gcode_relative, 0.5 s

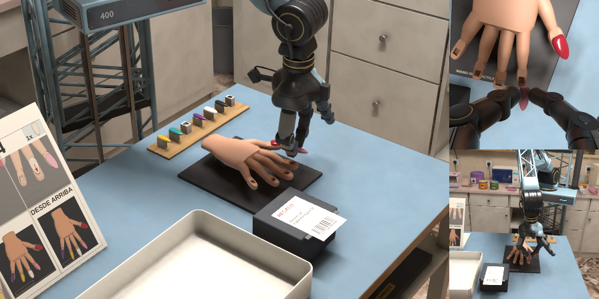R 777 67 922, -3 3 -100, -48 88 4, 8, tips 0 -16 176, 30 108 169, 0 15 178, -30 111 168. Camera 1779 -735 1751, -71 44 -55, 54 84 -2

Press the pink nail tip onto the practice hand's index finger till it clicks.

G91 G1 X2.9 Y-0.1 Z-5.6 A-0.2 B-0.1 C0.0 S0.0
